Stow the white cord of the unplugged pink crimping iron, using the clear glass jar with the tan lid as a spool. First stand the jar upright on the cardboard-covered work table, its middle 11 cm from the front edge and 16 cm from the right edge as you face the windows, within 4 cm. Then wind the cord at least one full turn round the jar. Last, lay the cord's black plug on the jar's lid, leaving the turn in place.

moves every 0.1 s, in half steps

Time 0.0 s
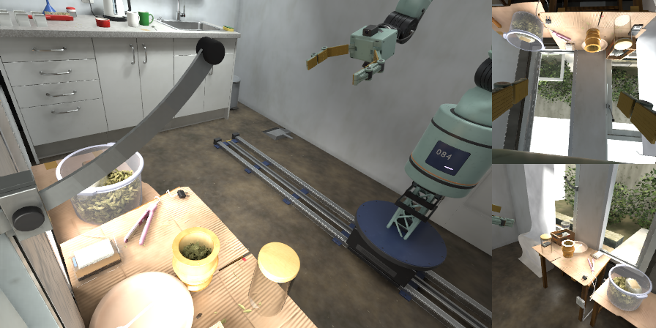C535 R569548456425541448554493416176e668400501

hold
B500497500
B500490500
B500479500
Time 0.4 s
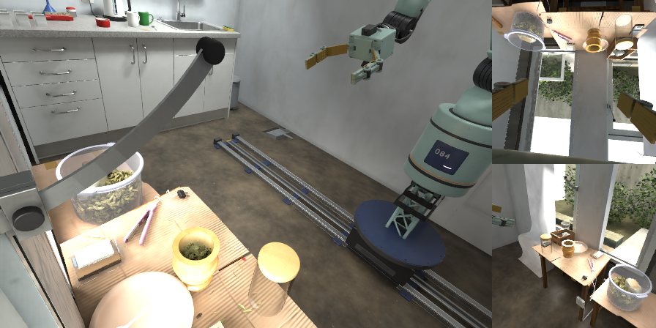C535 R568548458425541448554493416176e667400502

B500468500
B500459500
B500451500
B500445500
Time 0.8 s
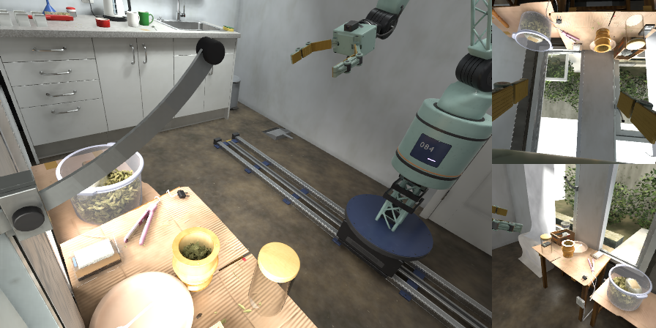C535 R556548472425541448554493416176e657400514

B500439500
B500436499
B500434499
B500435500
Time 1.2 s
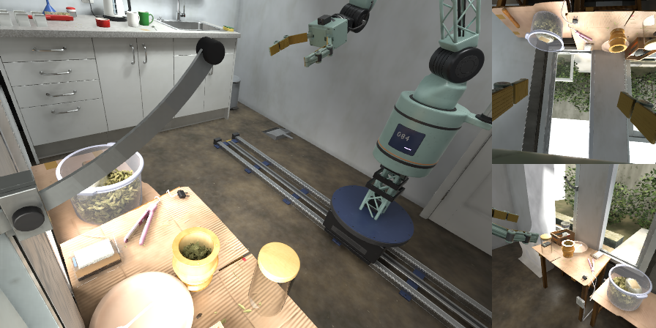C535 R538548493425541448554493416176e639400535

B500437500
B500440500
B500445500
B500453500
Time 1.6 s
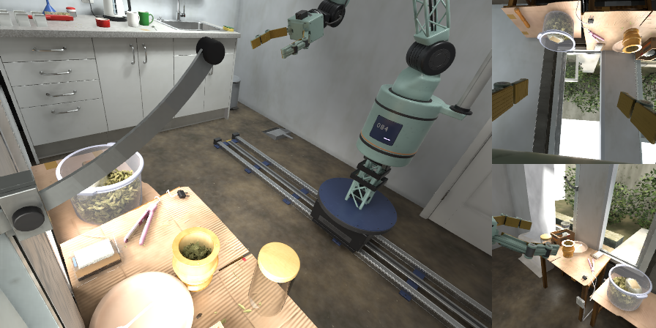C535 R522548511425541448555493417176e622400554

B500461500
B500470500
B500480500
B500491500
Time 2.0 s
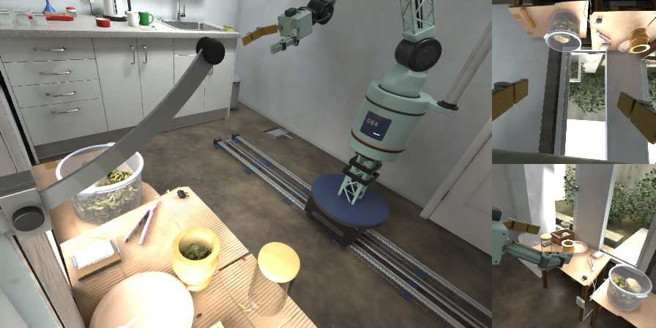C535 R514548520425541447555493417176e614400564

hold
hold
R504506472507486504500 B500500500
R507514444517472507500
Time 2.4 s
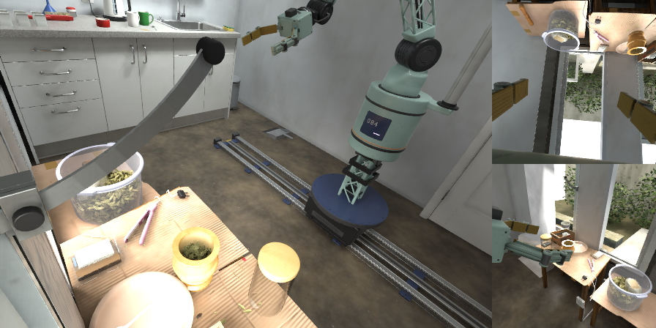C535 R515548516428541444560497420176e613401564

R511524416524458514500
R515526401529450519500
R517532393532444521500
R517532390531442522500
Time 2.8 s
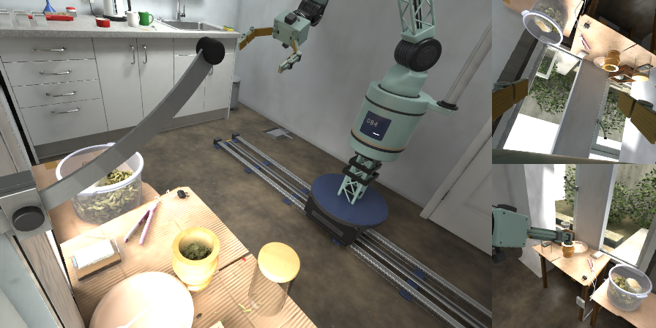C535 R518554495444547431583522448176e608404558

R518532391530440524500
R516534392528440528500
R516534392527440529500
R517536393528438532500
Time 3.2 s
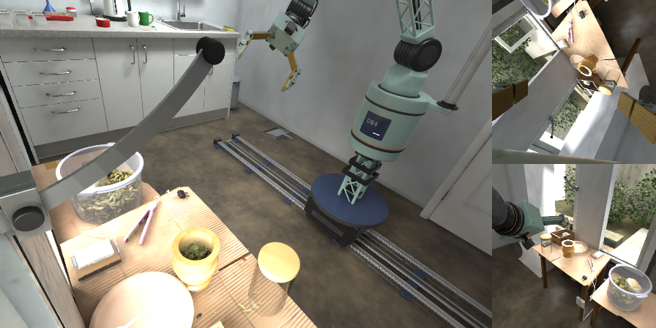C535 R521561472466553423588547493176e602410549

R518540391527438534500
R517542393526438535500
R516542392522438538500
R516542392521438540500
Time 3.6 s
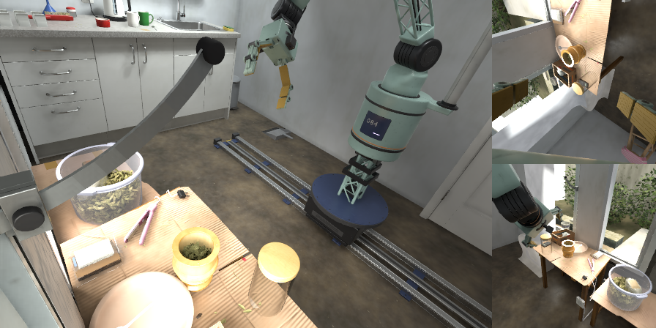C535 R524570449486562423565565540176e596417535

R516544392521440540500
R516546392520440541500
R516546392519440543500
R516548392518438545500
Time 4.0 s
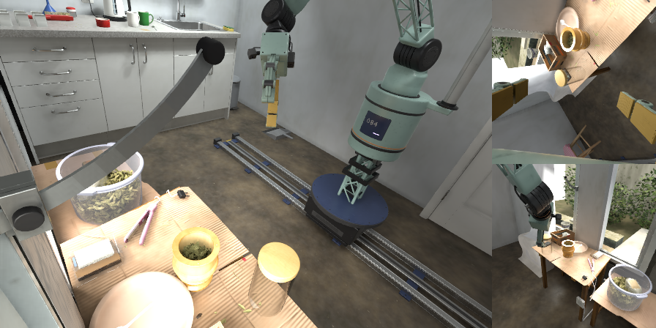C535 R527580427500571430517569570176e593425519

R517550393516438544500
R515552393514440545500
R516554392514440545500
R517554390513440546500
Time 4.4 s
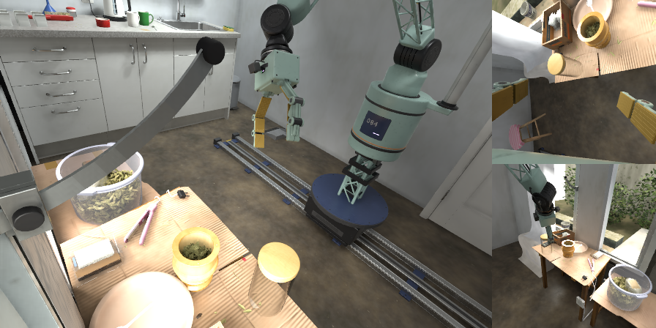C535 R530591404507580441462557573176e593436500

R514554391511440545500
R514556391511440545500
R514558391510442547500
R517560390508442546500
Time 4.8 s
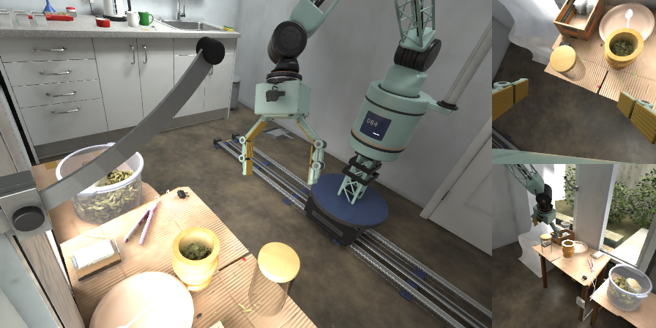C535 R533603381506587452418532548176e595448481

R516560392508442546500
R514562395507444545500
R514552411504454537500
R509536436502468529500
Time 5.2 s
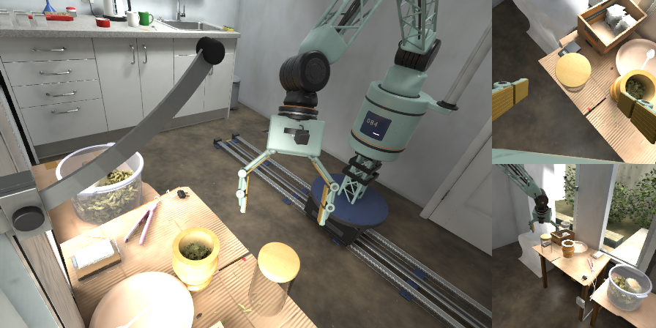C535 R536615361499591459401505513176e600462464

R503518467500484516500
hold
R498500499
R500498500497502501500
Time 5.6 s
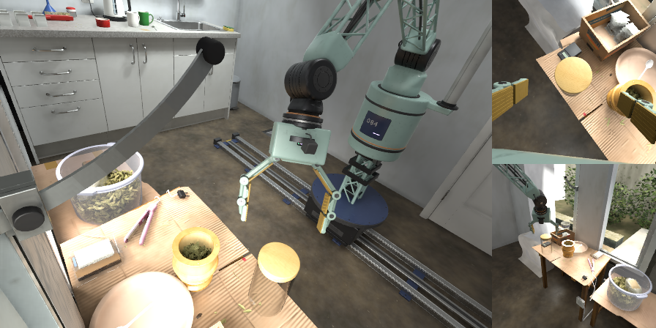C535 R536616358497591458400500508176e601465460

R498502499497502501474
R499520493
R503540483500500500500
R502566471
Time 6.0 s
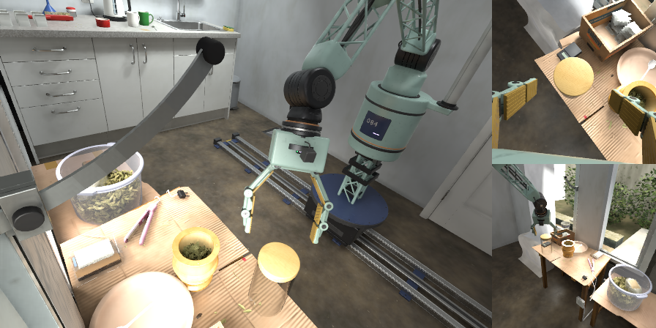C535 R536622356497591458400500509150e601468459

R502578464
R499586461
R500588459
R498580462
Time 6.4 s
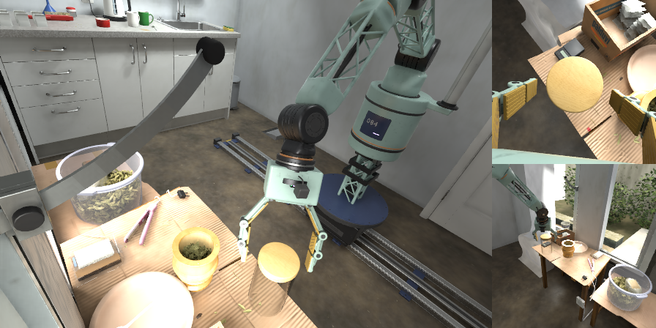C535 R536640348498591459400501508150e599485451

R498570467
R499554474
R499540481
R500520488
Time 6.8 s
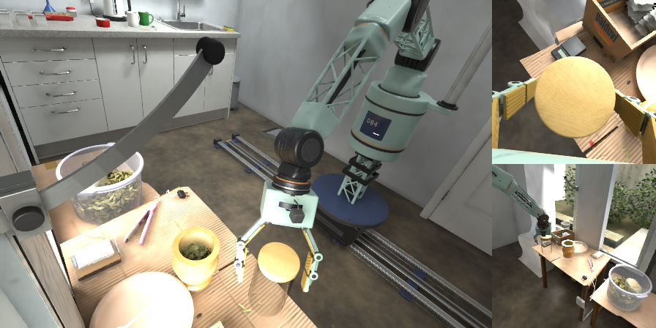C535 R536650343497591459400501508150e598497447

R500506496
hold
hold
R500500500500500500460
R500500500500500500460
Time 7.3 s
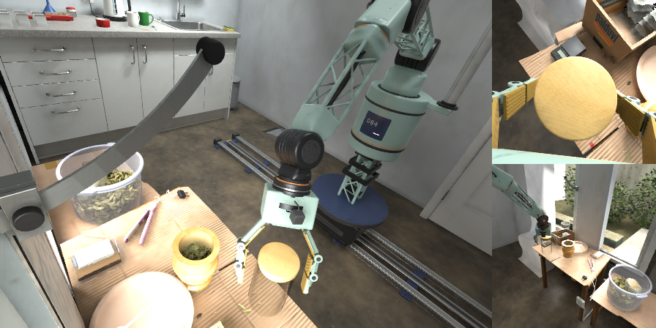C535 R536650343497591458400500509150e598498447

R498500499500500500460
hold
R500500500500500500460
R502500501500500500460
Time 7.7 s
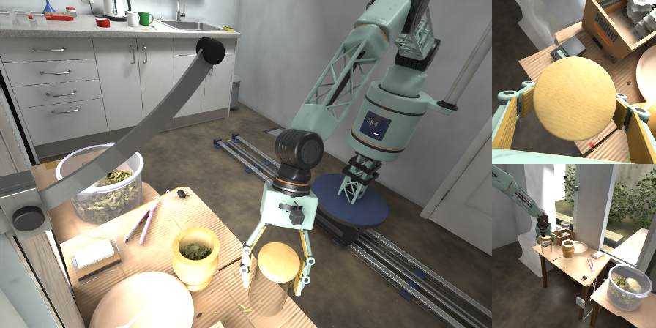C535 R536650343497591458400500509110e598498447

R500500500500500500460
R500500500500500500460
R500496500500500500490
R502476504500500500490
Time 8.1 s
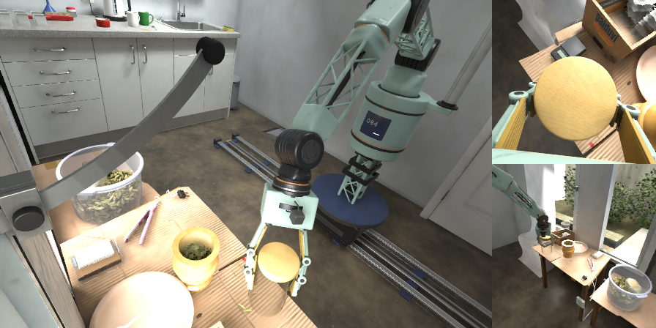C535 R536650343497591458400500509097e598498447

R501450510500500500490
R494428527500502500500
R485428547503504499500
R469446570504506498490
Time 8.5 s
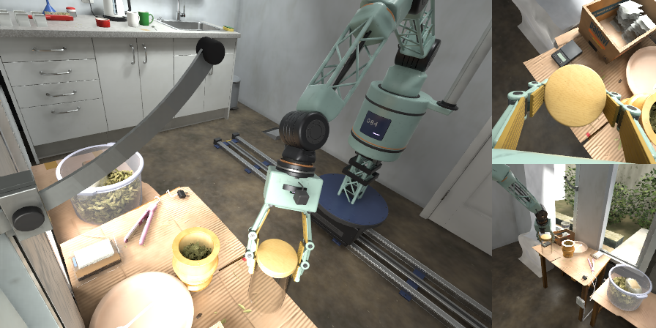C535 R535638348495590457401499511099e599485451

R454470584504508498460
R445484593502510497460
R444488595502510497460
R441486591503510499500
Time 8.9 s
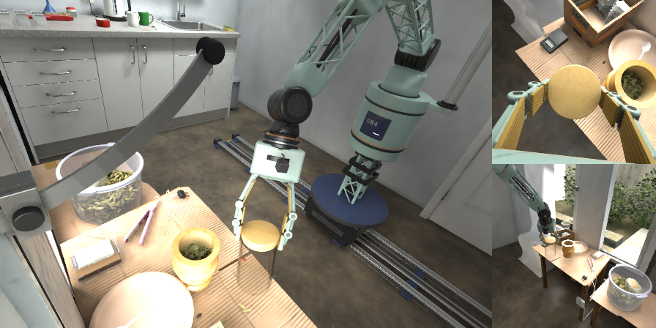C535 R524633366492590458402500518100e593476462

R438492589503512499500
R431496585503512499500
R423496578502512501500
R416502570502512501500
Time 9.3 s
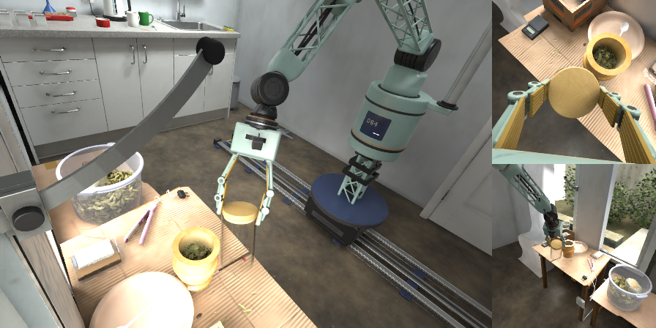C535 R510632384490591459403501526099e585473472

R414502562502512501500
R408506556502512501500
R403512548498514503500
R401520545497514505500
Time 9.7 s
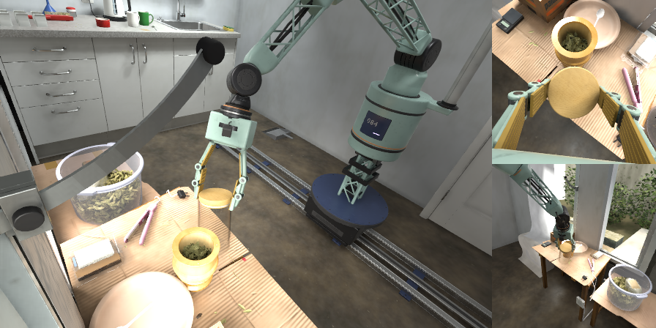C535 R492632396488591460406502534099e576478481

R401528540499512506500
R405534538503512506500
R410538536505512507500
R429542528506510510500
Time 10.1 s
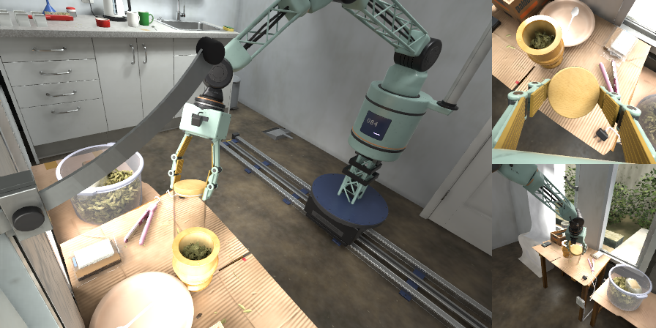C535 R473632404488590458408506540099e567489488

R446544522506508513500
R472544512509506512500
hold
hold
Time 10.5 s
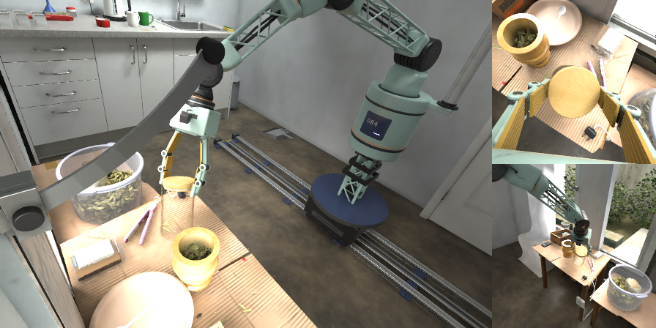C535 R465633407485590459410504543099e564493490

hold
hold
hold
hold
